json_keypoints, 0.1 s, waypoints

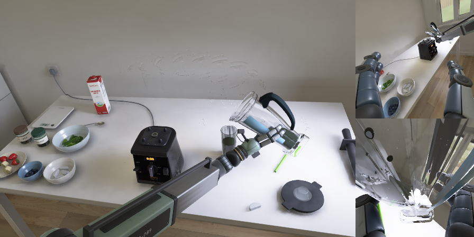R 248 -967 174, -15 -93 33, -75 32 58, 84, tips 0 -52 145, 12 51 146, -12 47 146. L 592 35 340, -3 -100 -7, -93 5 -37, 126, tips 0 75 145, 12 -74 147, -12 -74 147. Camera -348 -265 881, 74 -36 -57, -51 -85 -12
{"right": {"points": [265.7, -855.4, 134.2, 286.9, -984.2, 143.7, 208.5, -950.4, 203.7], "thumb": [0.0, -52.1, 145.1], "index": [11.5, 51.4, 146.4], "middle": [-11.5, 47.3, 146.4]}, "left": {"points": [595.1, 154.6, 348.3, 524.2, 38.7, 312.5, 659.6, 31.2, 366.9], "thumb": [0.0, 75.2, 145.4], "index": [11.5, -74.1, 146.5], "middle": [-11.5, -74.1, 146.5]}}

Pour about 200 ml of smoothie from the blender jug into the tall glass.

{"right": {"points": [273.8, -854.6, 166.0, 280.2, -982.6, 166.1, 204.8, -954.8, 206.3], "thumb": [0.0, -25.3, 142.6], "index": [11.5, 31.8, 145.6], "middle": [-11.5, 26.6, 144.6]}, "left": {"points": [594.9, 156.0, 347.8, 524.0, 40.0, 312.1, 659.4, 32.6, 366.6]}}
